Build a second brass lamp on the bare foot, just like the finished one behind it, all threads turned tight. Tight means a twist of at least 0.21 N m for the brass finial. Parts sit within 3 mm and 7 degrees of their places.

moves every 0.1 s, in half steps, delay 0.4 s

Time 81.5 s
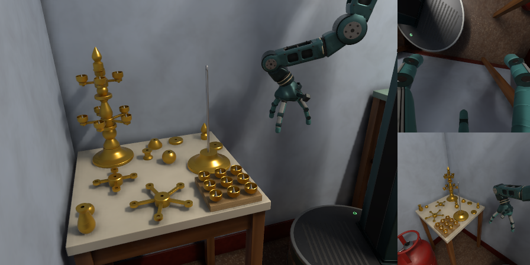C524 R579615522500600500400500506148t500416653i572542653m428542653e620531511

hold
Rt500506500i495497500m505497500
Rt500512500i490494500m510494500
Rt500511500i490494500m510494500
Rt500508500i491495500m509495500
Rt500506500i491495500m509495500
Rt500505500i491495500m509495500
Rt500506500i491495500m509495500
Rt500507500i491495500m509495500
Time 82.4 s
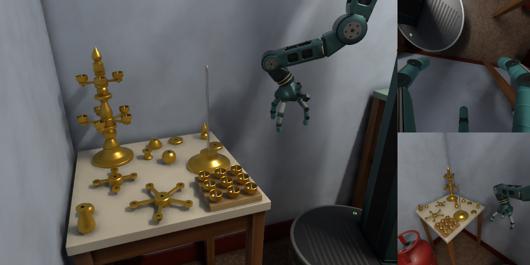C524 R579615522500600500400500506125t500429653i561535653m439535653e620531511

Rt500508500i490494500m510494500
Rt500508500i490494500m510494500
Rt500508500i490494500m510494500
Rt500508500i496498500m504498500
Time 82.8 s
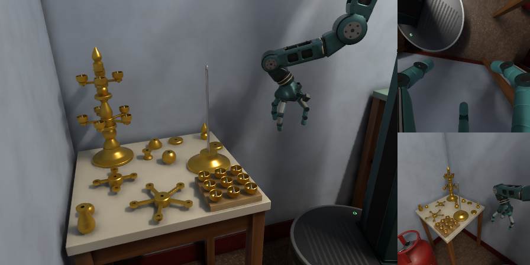C524 R579615522500600500400500506103t500437653i550529653m450529653e620531511

Rt500508500i495497500m505497500
Rt500510500
Rt500503499i494496499m506496499
Rt500512497i483490495m517490495
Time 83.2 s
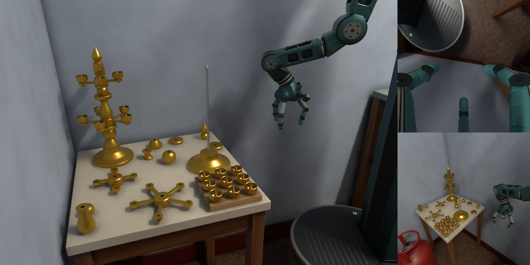C524 R579615522500600500400500506078t500448653i539523653m461523653e620531511

Rt500503500i501500500m499500500
hold
Rt500498501
hold
